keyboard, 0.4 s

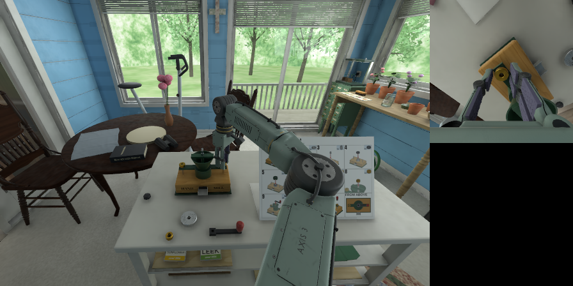R 36 427 584, 0 100 0, -60 0 -80, 34. Base. Camera 551, 0 50 87, 100 0 0

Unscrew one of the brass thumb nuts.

> s1 e50
